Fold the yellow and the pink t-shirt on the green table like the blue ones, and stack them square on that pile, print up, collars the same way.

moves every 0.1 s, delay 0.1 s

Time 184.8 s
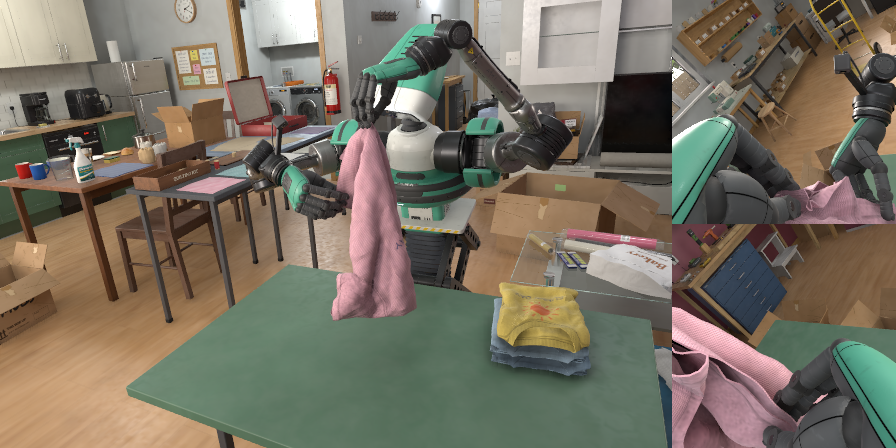C520 R497575491593538499492517402001t515536625i521551626m504552626r487553622l472554610e441584594 L512534485463593495592537511000t513460625i519447626m504448626r487453622l472451609e607558508

Rt500506500m500495500r500495500l500494499
Rt500507499r500496500
Rt500506499m500498499
Rt502515495i499492497m500495497
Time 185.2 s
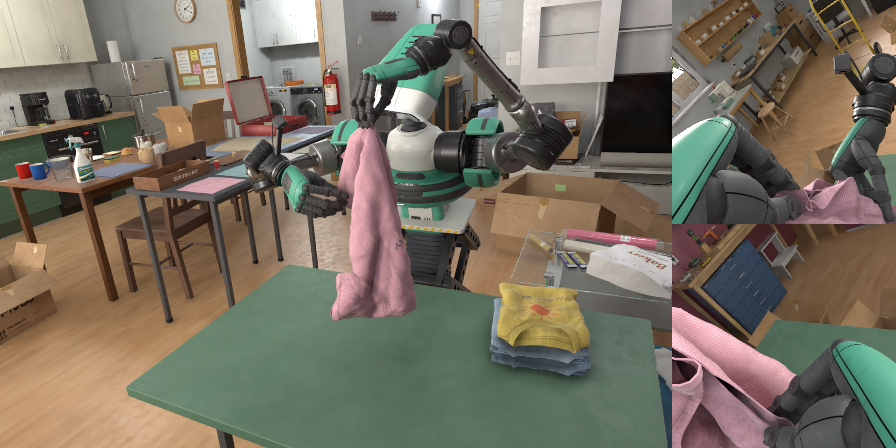C520 R497575491593538499492517402000t514536625i521550625m504549626r487547622l472549609e441584594 L512534485463593495592537511000t513460625i519447626m504448626r487453622l472451609e607558508

Rt503522492i498488495m500493496
Rt503525490i498486494m501492496
hold
hold
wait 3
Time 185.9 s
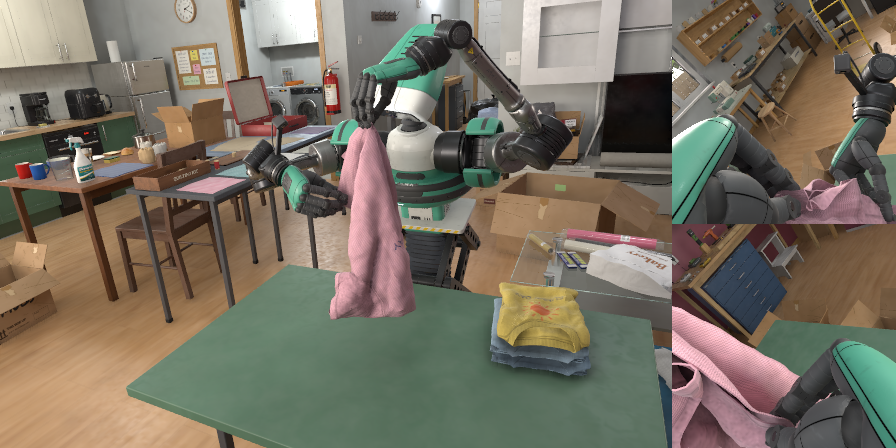C520 R497575491593538499492517402000t513536625i517550625m505549626r487547622l472549609e441584594 L512534485463593495592537511000t513460625i519447626m504448626r487453622l472451609e607558508

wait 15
R497494502498501503500 L502500499500498500500
R493488504496502506500 L504500499500496500500
R489481507495503508500 L506499499500494500500
R487477508494503509500 L507499498500493500500
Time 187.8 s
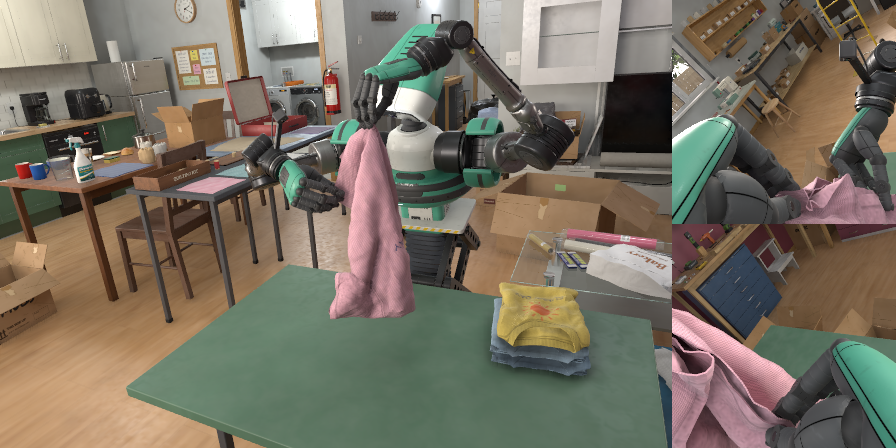C520 R494570492589544495489512401000t513536625i517550625m505549626r487547622l472549609e439581596 L513535484463593494591537516000t513460625i519447626m504448626r487453622l472451609e609558508

R487475507494503510500 L508499497500492500500
R488476506494503511500e496481509 L507499497500492500500
R489475506494504511500 L507499497500493500500
R490474506495505511500 L507499497499493500500
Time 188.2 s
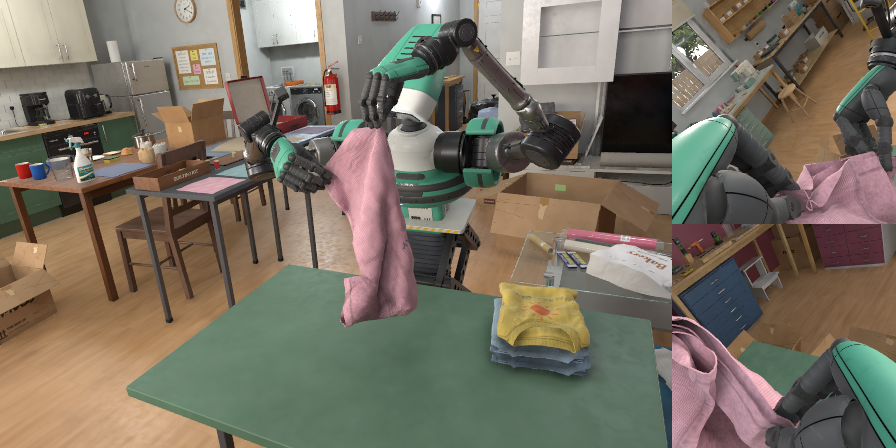C520 R488561495581557486483501402000t513536625i517550625m505549626r487547622l472549609e438573600 L516535483464593490589537526000t513460625i519447626m504448626r487453622l472451609e612558509

R490473505496505511500 L507499497499492500500
R491474505496505511500 L508499496500492500500
R491473505496505510500 L508499495500493500500e508496503
R492473504497505510500 L507500495500493500500
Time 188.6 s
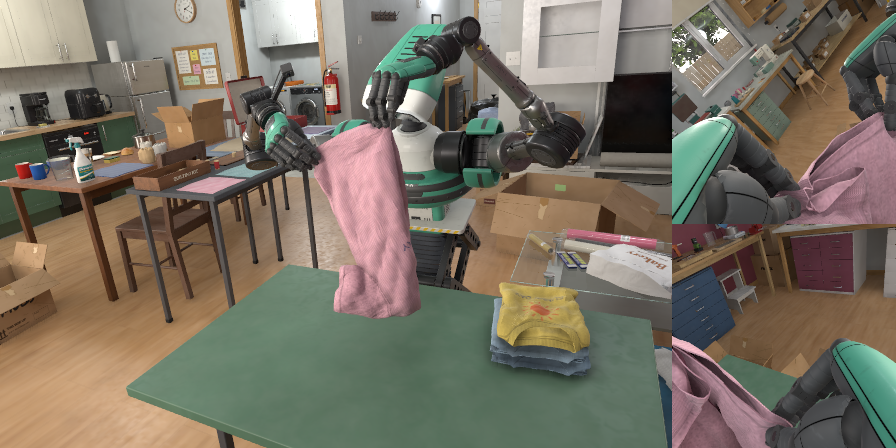C520 R484550496570568477476492403000t513536625i517550625m505549626r487547622l472549609e438566601 L519534481465593486586538536000t513460625i519447626m504448626r487453622l472451609e616558510

R494473504497506511500 L506499496500492500500
R496472504497506511500 L505499496500492500500
R498472503497505511500 L503499498500493499500
R499473502497505510500e508479498 L501499498500494499500
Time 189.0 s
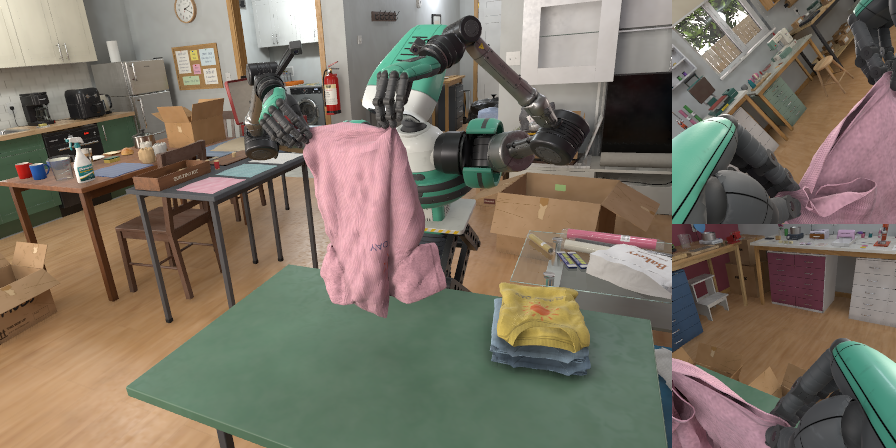C520 R481538497556577469470484406000t513536625i517550625m505549626r487547622l472549609e441558600 L521534479467593482581537545000t513460625i519447626m504448626r487453622l472451609e617557510

R500473501497505510500e509478499 L500500498499495500500
R501472500496505509500e510478498 L500500498499495500500
R502472499496505509500 L501500498500496500500
R502472499497505509500 L500500499500496500500
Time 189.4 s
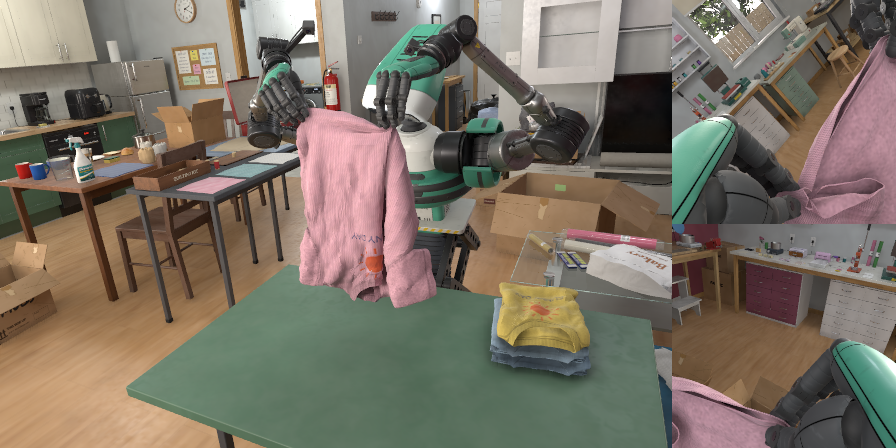C520 R481527497542582461466475409000t513536625i517550625m505549626r487547622l472549609e445549599 L521534478468593480578538550000t513460625i519447626m504448626r487453622l472451609e617556511

R503472498497505509500 L500500499500496499500
R504473498497505509500 L500500499500496499500
R503477498497504507500 L500501499500496499500
R502484499498503505500
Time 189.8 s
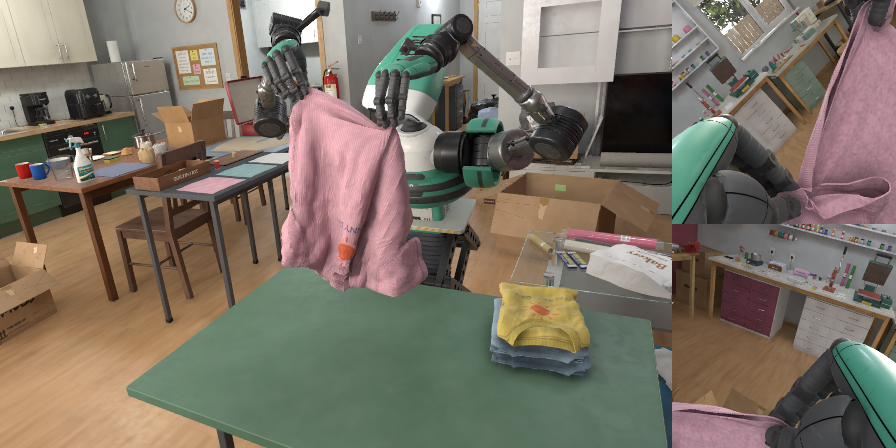C520 R483517495529585456463467413000t513536625i517550625m505549626r487547622l472549609e451541597 L520534478470593478575538555000t513460625i519447626m504448626r487453622l472451609e617555511

R500491500
L501501498500499500500
hold
hold
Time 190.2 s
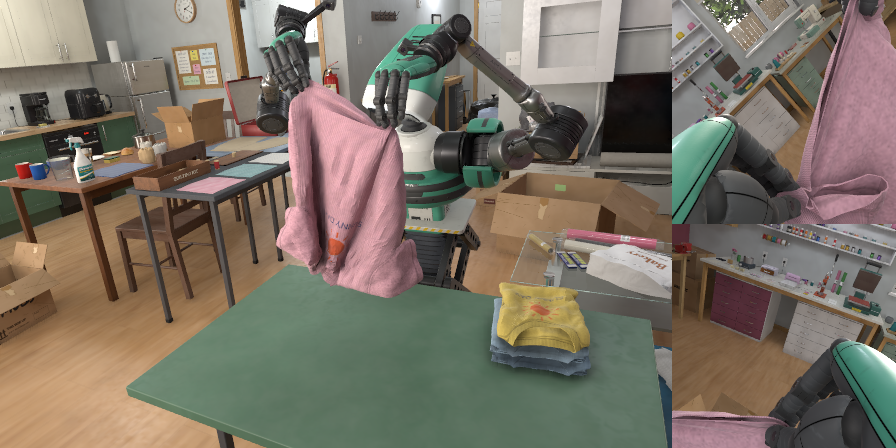C520 R483515495527585455463466414000t513536625i517550625m505549626r487547622l472549609e452540596 L520534478469593478574538555000t513460625i519447626m504448626r487453622l472451609e616555511

hold
hold
hold
hold
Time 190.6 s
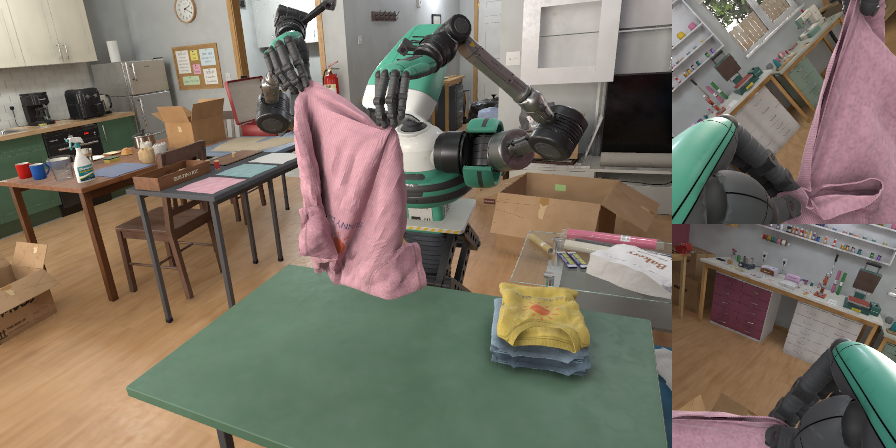C520 R483515495527585455463466414000t513536625i517550625m505549626r487547622l472549609e452540596 L520534478469592478574538555000t513460625i519447626m504448626r487453622l472451609e616555511

hold
hold
hold
hold
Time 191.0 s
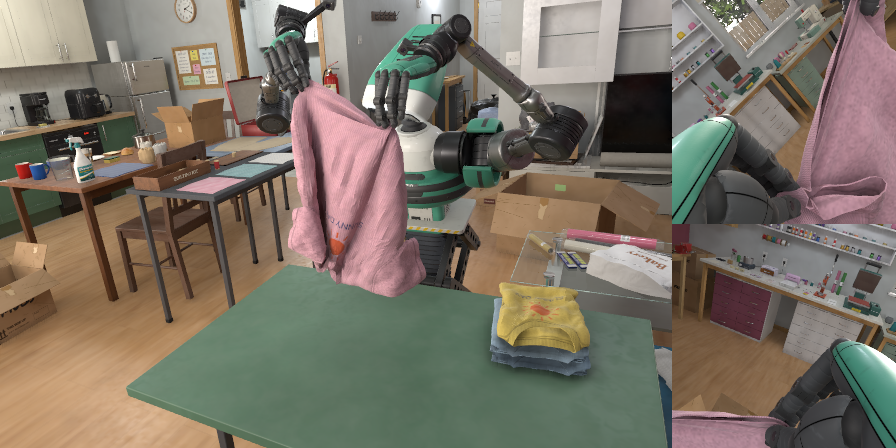C520 R483515495527585455463466414000t513536625i517550625m505549626r487547622l472549609e452540596 L520534478469592478574538555000t513460625i519447626m504448626r487453622l472451609e617555511

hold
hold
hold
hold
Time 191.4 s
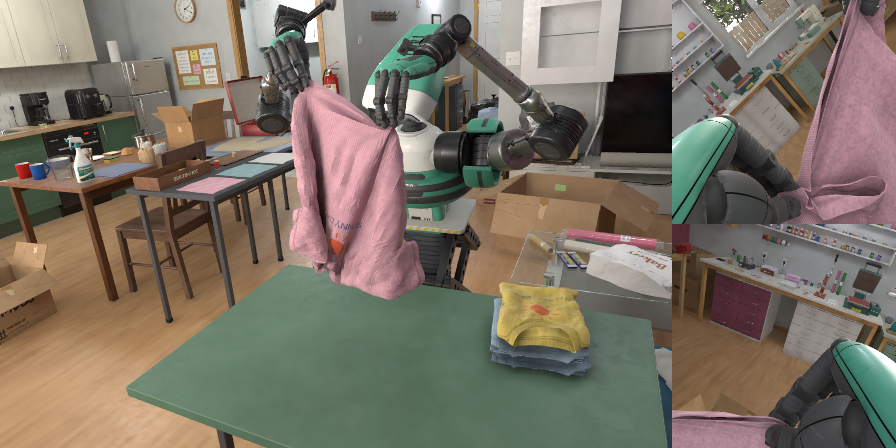C520 R483515495527585455463466414000t513536625i517550625m505549626r487547622l472549609e452540596 L520534478469592478574538555000t513460625i519447626m504448626r487453622l472451609e617555511

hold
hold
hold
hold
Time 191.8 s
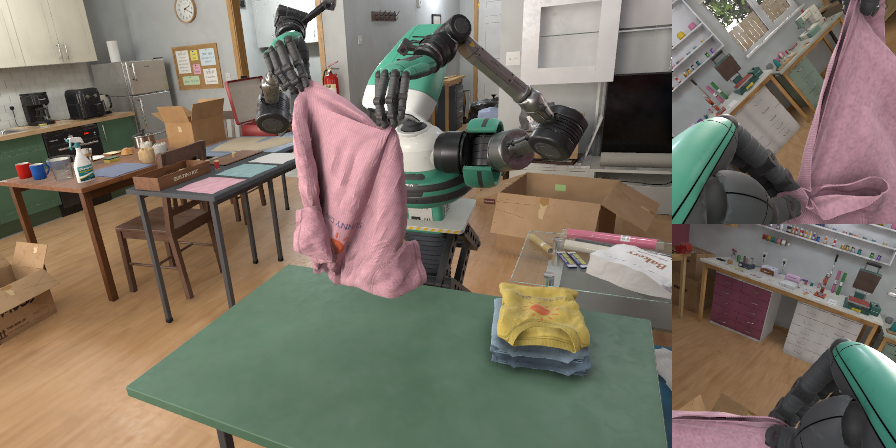C520 R483515495527585455463466414000t513536625i517550625m505549626r487547622l472549609e452540596 L520534478469592478574538555000t513460625i519447626m504448626r487453622l472451609e617555511

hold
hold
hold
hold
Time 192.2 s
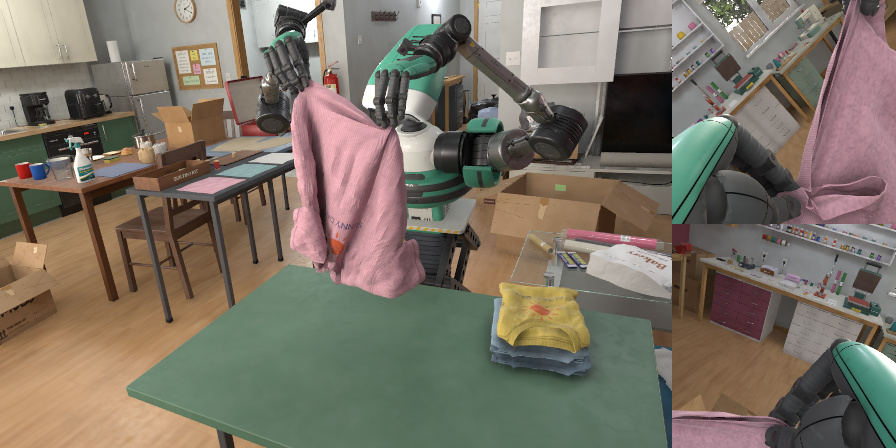C520 R483515495527585455463466414000t513536625i517550625m505549626r487547622l472549609e452540596 L520534478469592478574538555000t513460625i519447626m504448626r487453622l472451609e617555511

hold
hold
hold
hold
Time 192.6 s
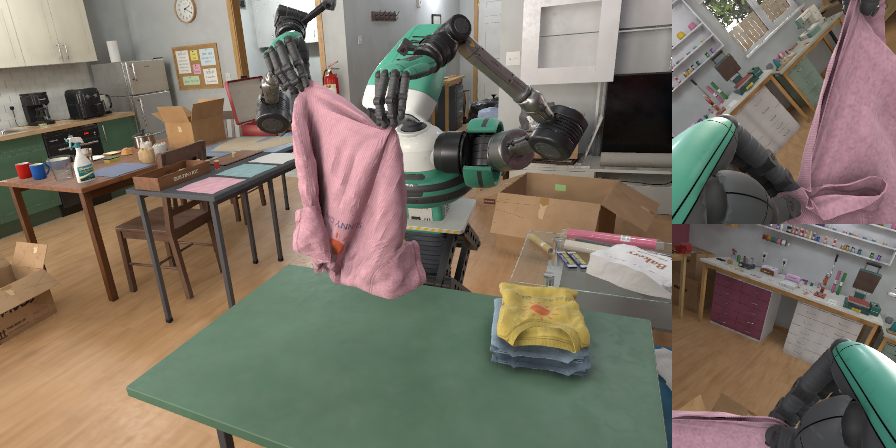C520 R483515495527585455463466414000t513536625i517550625m505549626r487547622l472549609e452540596 L520534478469592478574538555000t513460625i519447626m504448626r487453622l472451609e617555511

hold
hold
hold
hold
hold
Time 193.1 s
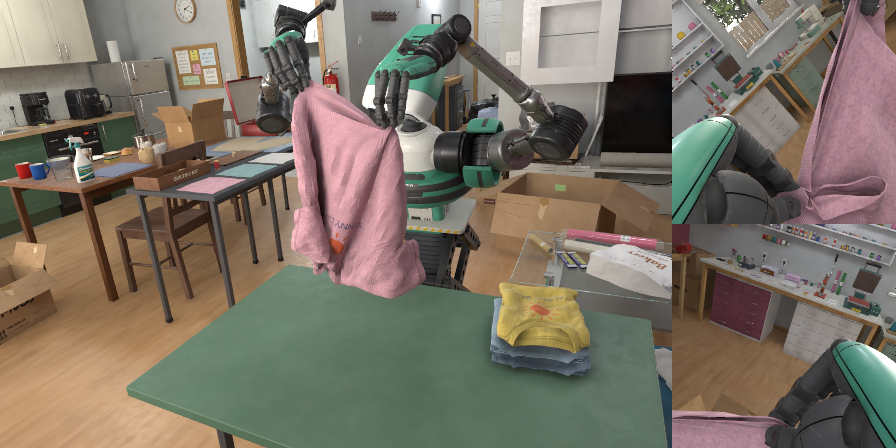C520 R483515495527585455463466414000t513536625i517550625m505549626r487547622l472549609e452540596 L520534478469592478574538555000t513460625i519447626m504448626r487453622l472451609e617555511

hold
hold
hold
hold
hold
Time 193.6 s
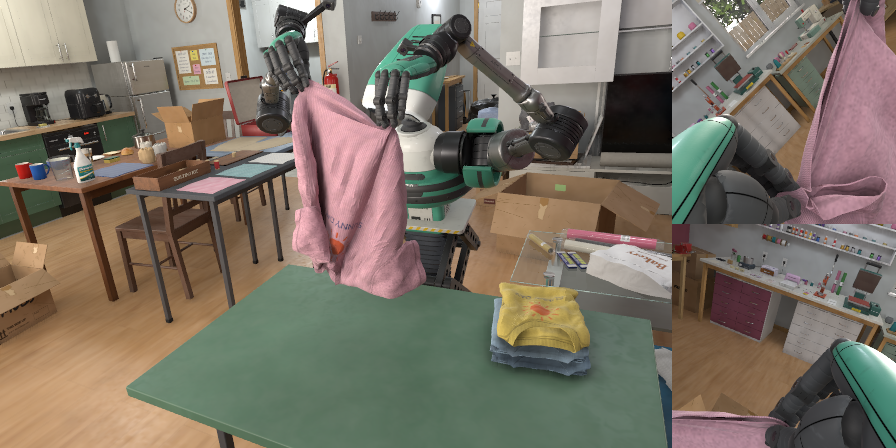C520 R483515495527585455463466414000t513536625i517550625m505549626r487547622l472549609e452540596 L520534478469592478574538555000t513460625i519447626m504448626r487453622l472451609e617555511

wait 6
L498505501500499499500
L493509504500498499500
L488513506500497499500
L485516507500496499500
L484518508500497499500
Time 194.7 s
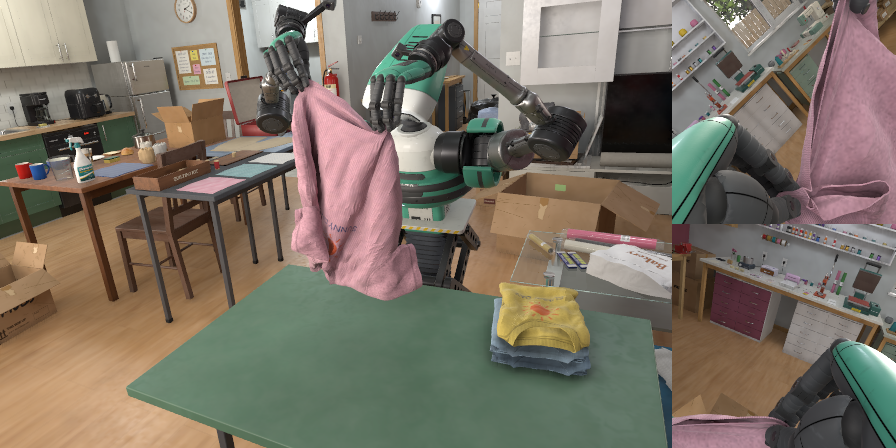C520 R483515495527585455463466414000t513536625i517550625m505549626r487547622l472549609e452540596 L517537480470593477572538558000t513460625i519447626m504448626r487453622l472451609e615555510

L485518509500497499500
L485518508500497500500
L486518508500498500500
L489515506500499499500
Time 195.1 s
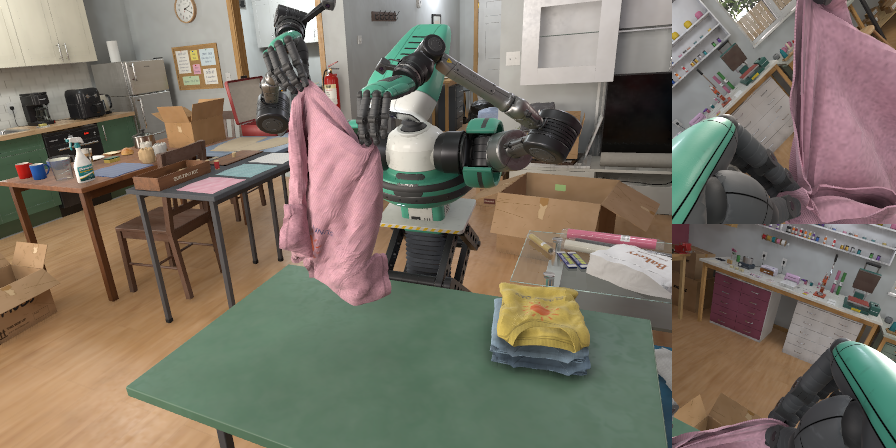C520 R483515495526585455463466414000t513536625i517550625m505549626r487547622l472549609e452540596 L510544483471593475570538561000t513460625i519447626m504448626r487453622l472451609e612557509

L492511504500499499500
L496507502
hold
hold
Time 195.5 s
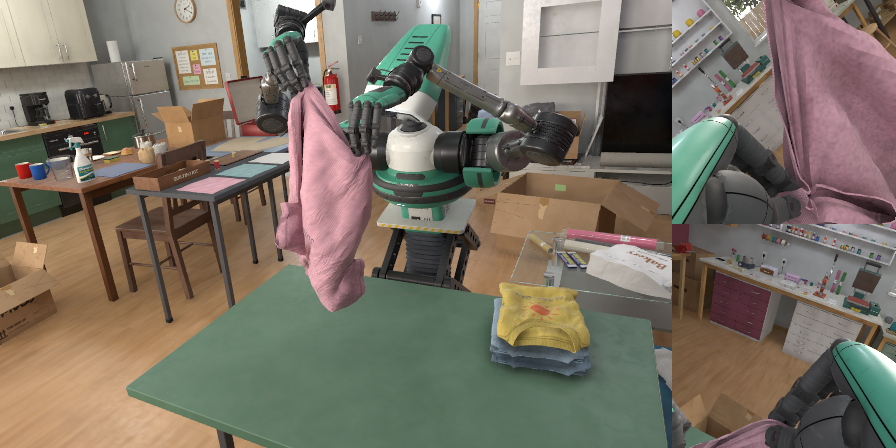C520 R483515495527585455463466414000t513536625i517550625m505549626r487547622l472549609e452540596 L507547485472592474569538561000t513460625i519447626m504448626r487453622l472451609e611557509

hold
hold
hold
hold
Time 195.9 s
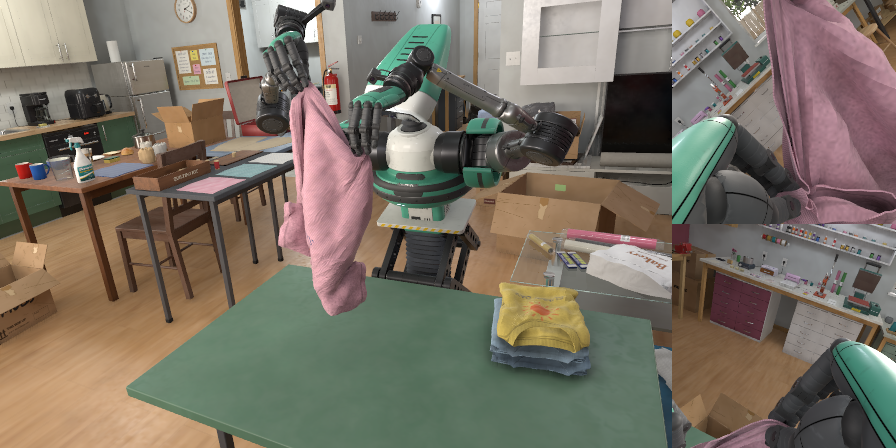C520 R483515495527585455463466414000t513536625i517550625m505549626r487547622l472549609e452540596 L507547485472592474569538561000t513460625i519447626m504448626r487453622l472451609e611557509

hold
hold
hold
Lt504480492i501512495m500504497r500497500l499497501
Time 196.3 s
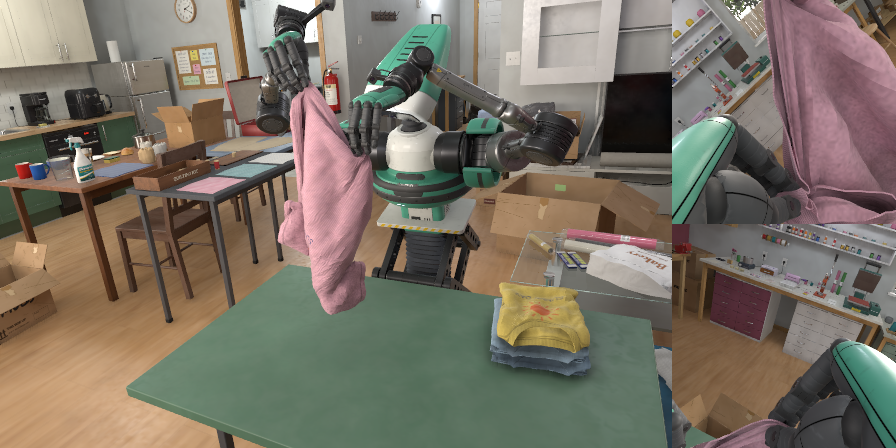C520 R483515495527585455463466414000t513536625i517550625m505549626r487547622l472549609e452540596 L507547485472592474569538561000t513460625i519447626m504448626r487453622l472451609e611557509

Lt503498498i502496500m500491500r499488501l497486502
Lt502519500i502479501m500480500r498470502l499473501
Lt502527500i501476500m500476500r499471500l502470499
Lt501528500i501478498m500482499r501480499l502481499
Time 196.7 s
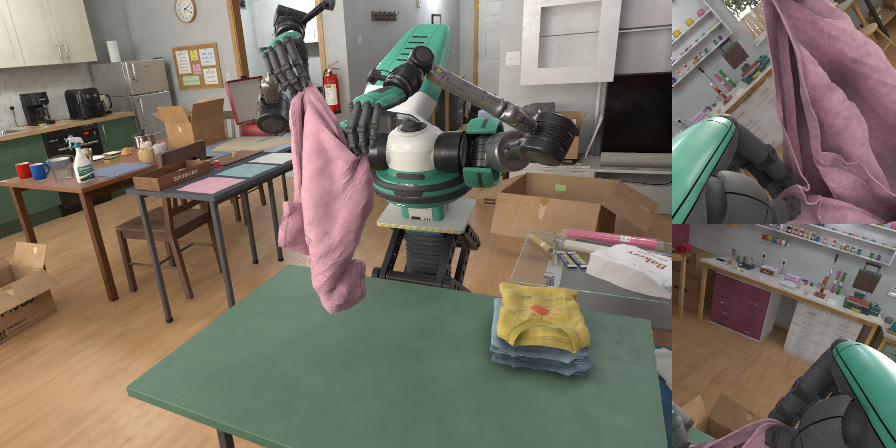C520 R482515495527585455463466414000t513536625i517550625m505549626r487547622l472549609e452540596 L507548485472593475569538562017t515467625i521436627m504435626r486434624l470432611e611557509

L500500501t500514499i500488498m500489499r502491498l502490498
Li500495499
Lm500498500
hold
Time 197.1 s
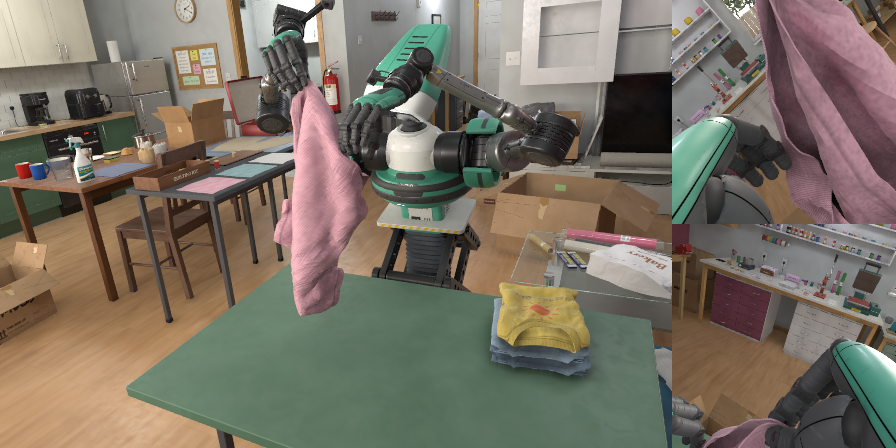C520 R482515495527585455463466414000t513536625i517550625m505549626r487547622l472549609e452540596 L507548485472593475569537562052t515487624i521420625m504420625r487419622l472418609e611557509

hold
hold
hold
hold
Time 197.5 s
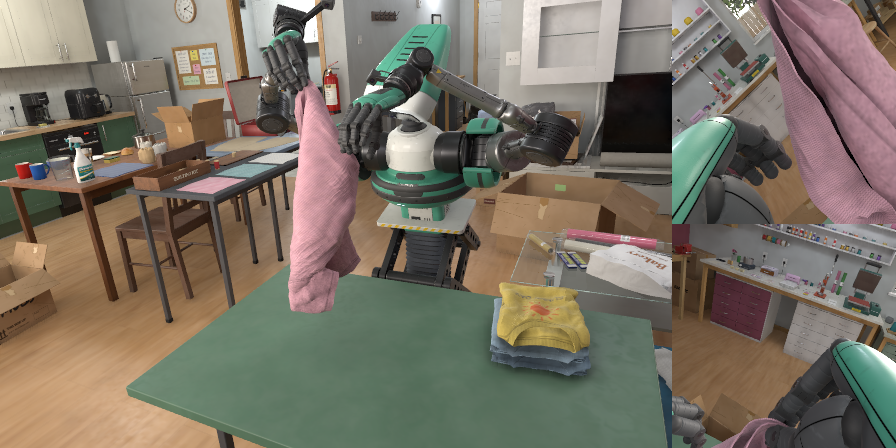C520 R483515495527585455463466414000t513536625i517550625m505549626r487547622l472549609e452540596 L507548485472593475569537561053t515487624i521420625m504420625r488419622l472417609e611557509

hold
hold
hold
hold
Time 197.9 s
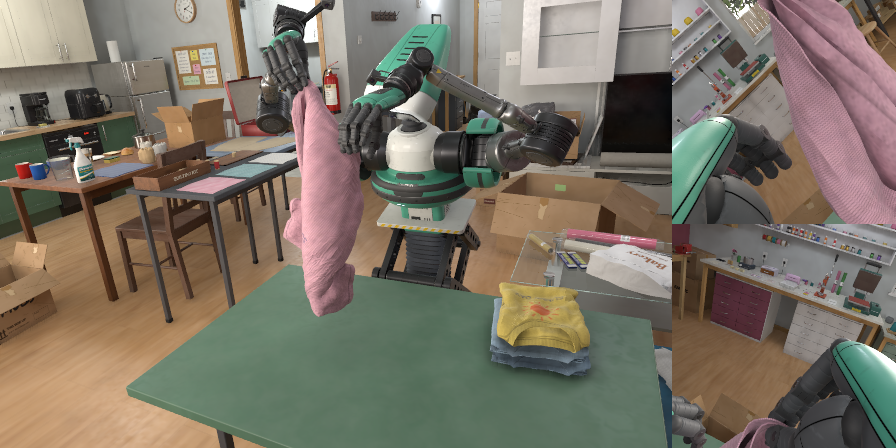C520 R483515495527585455463466414000t513536625i517550625m505549626r487547622l472549609e452540596 L507548485472593475569537561053t515487624i521420625m504420625r488419622l472417609e611557509

hold
L505497499502500501500e506497502
L513492498504501503500
L522488496507501505500
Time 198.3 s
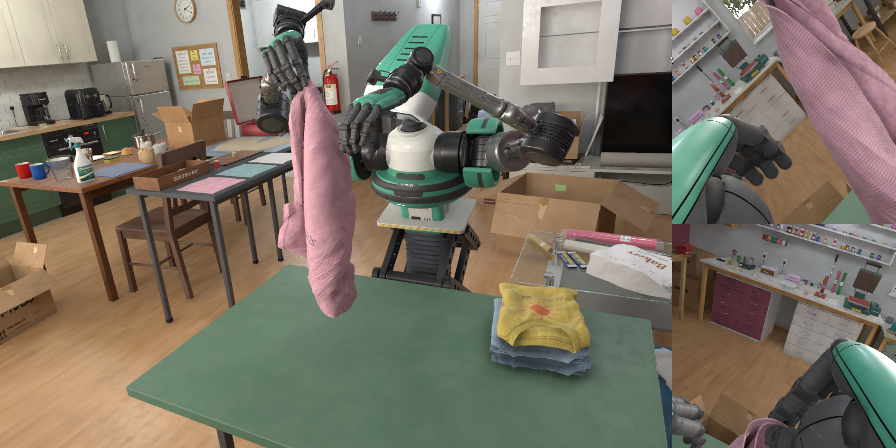C520 R482515495527585455463466414000t513536625i517550625m505549626r487547622l472549609e452540596 L509548484471593477569537562053t515487624i521420625m504420625r488419622l472417609e613557510

L528488494509502506500
L531492493511502506500
L532500493512502507500
L533509493512503508500
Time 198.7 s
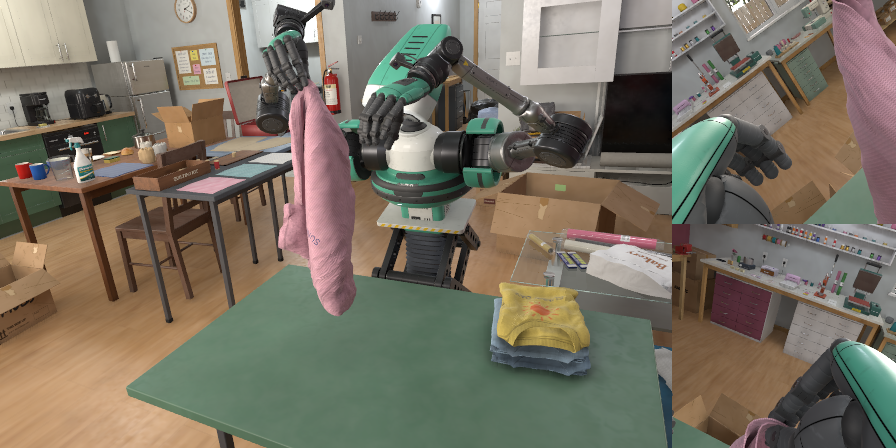C520 R483515495527585455463466414000t513536625i517550625m505549626r487547622l472549609e452540596 L520544482463592490568534565053t515487624i521420625m504420625r488419622l472417609e623561511

L534516493512503508500
L533522492513503508500
L530527493513503508500
L525530494512503508500e531518516
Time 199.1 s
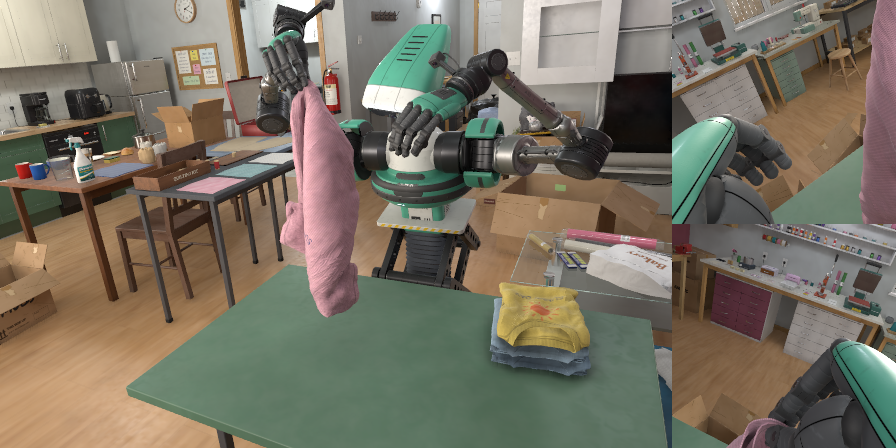C520 R483515495527585455463466414000t513536625i517550625m505549626r487547622l472549609e452540596 L534551480452587509567530568053t515487624i521420625m504420625r488419622l472417609e637572515

L518530496512503508500e527515516
L511530497512502508500e521513514
L505531498510501507500
L501532499509500506500
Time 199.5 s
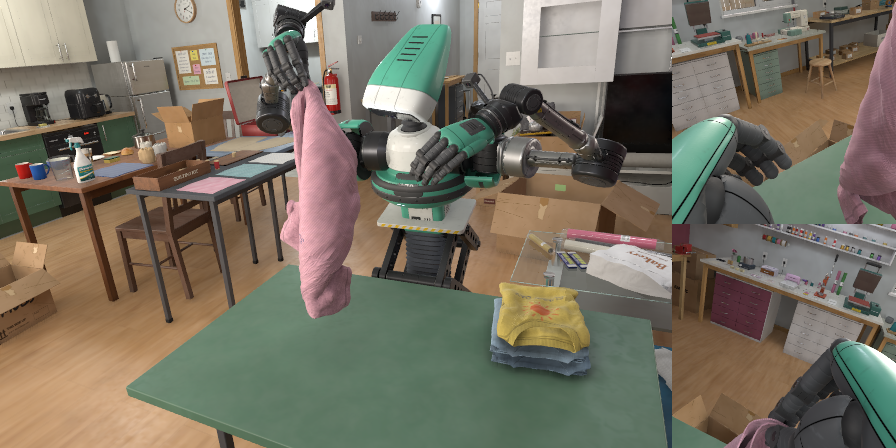C520 R483515495527585455463466414000t513536625i517550625m505549626r487547622l472549609e452540596 L540564478443578525566526571053t515487624i521420625m504420625r488419622l472417609e647577521

L500533500508500506500
L501535500508501506500
L502537499508501506500
L501533499507500505500
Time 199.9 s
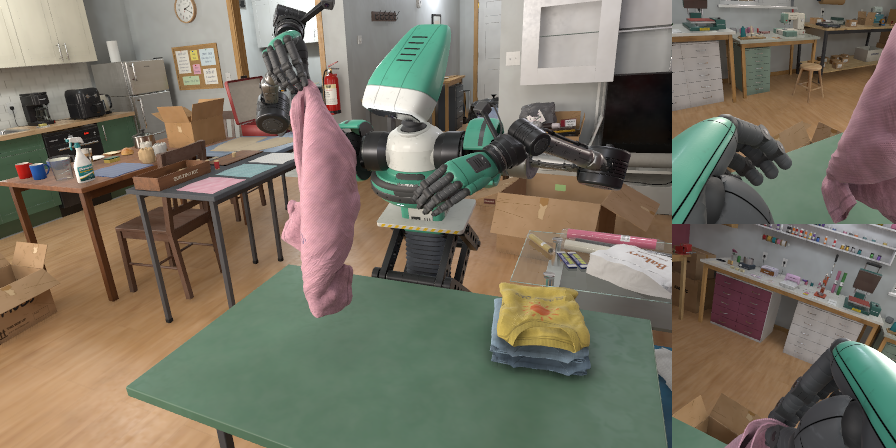C520 R483515495527585455463466414000t513536625i517550625m505549626r487547622l472549609e452540596 L540578478436569535564523573053t515487624i521420625m504420625r488419622l472417609e652582525

L500524500505500504500
L500514500503500502500
hold
hold
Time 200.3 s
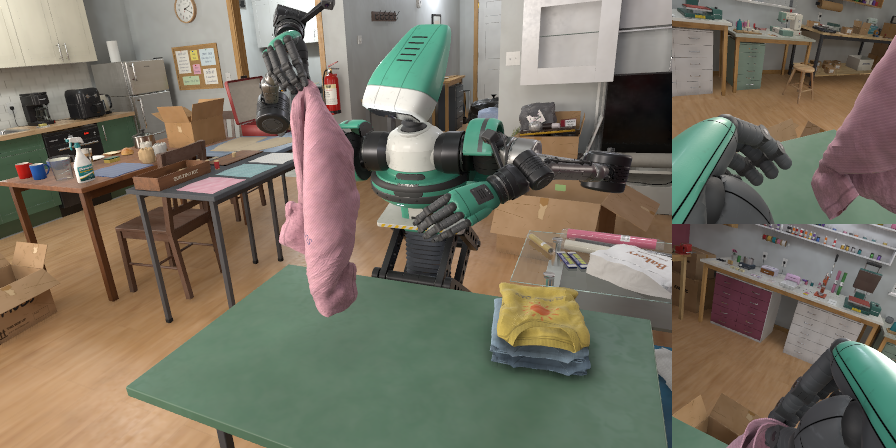C520 R483515495527585455463466414000t513536625i517550625m505549626r487547622l472549609e452540596 L540587478433563539563521575053t515487624i521420625m504420625r488419622l472417609e653583527

L500499501500500500500
hold
hold
hold
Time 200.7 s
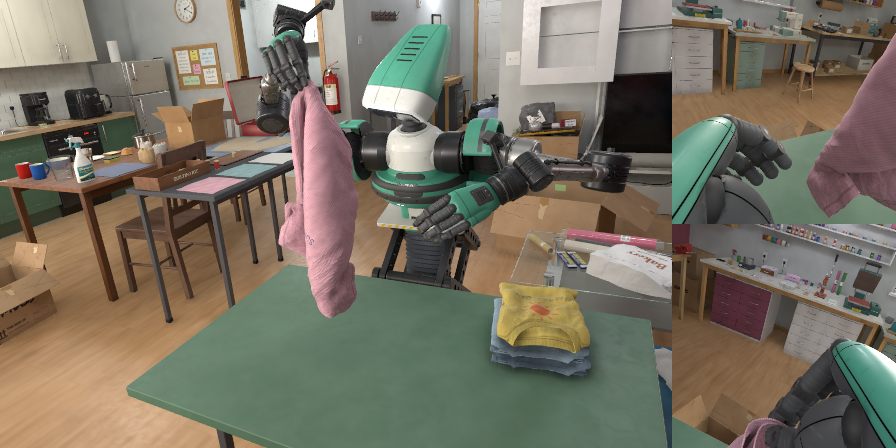C520 R483515495527585455463466414000t513536625i517550625m505549626r487547622l472549609e452540596 L540587478433563539563521575053t515487624i521420625m504420625r488419622l472417609e653583527

hold
hold
hold
L500500500
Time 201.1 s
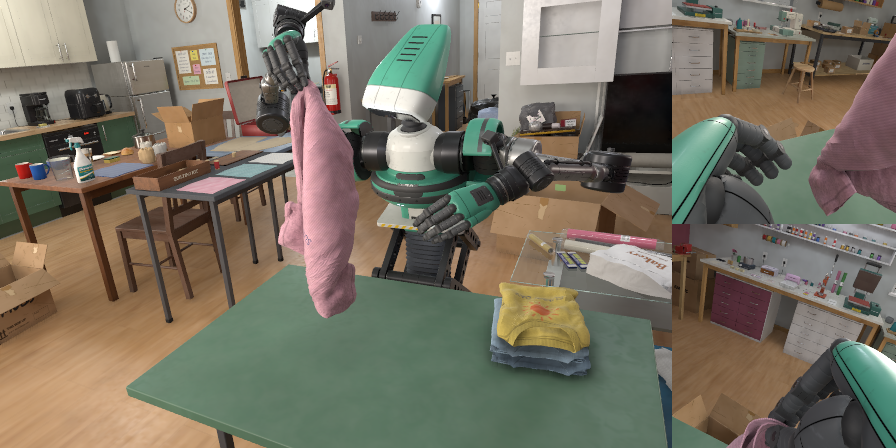C520 R483515495527585455463466414000t513536625i517550625m505549626r487547622l472549609e452540596 L540587478433563539563521575053t515487624i521420625m504420625r488419622l472417609e653583527

hold
hold
hold
hold
